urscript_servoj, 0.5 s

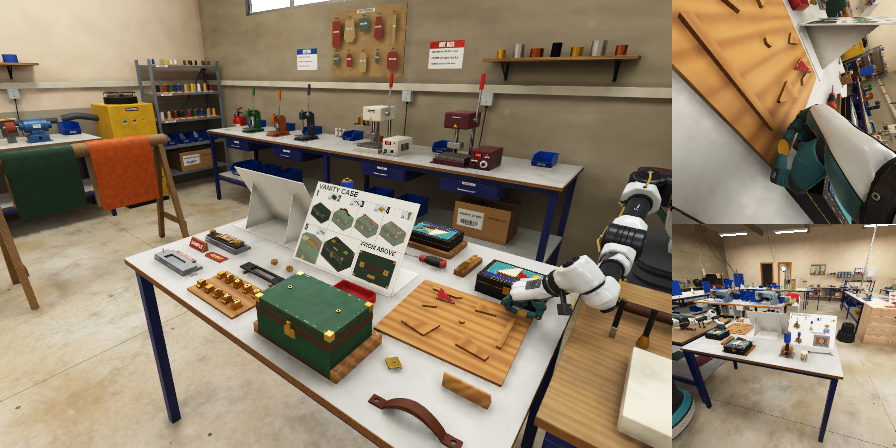R joints 77 2 21 -40 -98 70, 638 -365 828, -34 -6 -94, 16 -99 1, 12, tips 17 27 106, 18 64 108, 7 44 73, -10 40 65, -21 39 59. Torso joints 221. Base. Camera 1649 -188 1457, -71 -60 -37, -65 76 0
servoj([1.3463, 0.0363, 0.3673, -0.7006, -1.7146, 1.2151])
rq_move(224)
set_thumb([0.017, 0.027, 0.106])
set_index([0.018, 0.064, 0.108])
set_middle([0.007, 0.044, 0.073])
set_ring([-0.010, 0.040, 0.065])
set_little([-0.021, 0.039, 0.059])
set_torso([0.221])
set_base([0.000, 0.000, 0.0000])

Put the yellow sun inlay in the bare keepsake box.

servoj([1.3509, 0.0370, 0.4236, -0.7074, -1.7606, 1.1746])
rq_move(255)
set_thumb([0.017, 0.034, 0.104])
set_index([0.019, 0.057, 0.105])
set_middle([0.007, 0.044, 0.067])
set_ring([-0.010, 0.040, 0.059])
set_little([-0.020, 0.040, 0.054])
